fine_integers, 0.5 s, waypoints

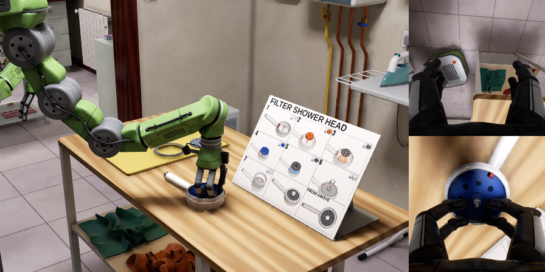R 345 -614 35, 0 0 -100, 97 24 0, 29, tips 18 -22 131, 18 23 131, -18 23 131, -18 -22 130. L 454 292 61, 0 0 -100, 97 -26 0, 126, tips 18 74 147, 18 -74 147, -18 -74 147, -18 74 147. Base. Camera -836 -1456 806, 75 55 -38, 59 -81 0
34501,-61416,3513,19301,24780,45,2889,1838,-2235,13105,1842,2254,13111,-1842,2250,13067,-1842,-2204,13044,45449,29247,6115,-24945,-19086,20,12610,1842,7400,14657,1842,-7406,14654,-1842,-7407,14654,-1842,7408,14653,0,0,0

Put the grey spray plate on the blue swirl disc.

34514,-61373,9213,19302,24781,69,2906,1838,-2221,13106,1842,2241,13117,-1842,2308,13085,-1842,-2328,13098,45442,29258,6122,-24947,-19089,33,12610,1842,7401,14657,1842,-7409,14653,-1842,-7409,14653,-1842,7409,14653,-8,4,1
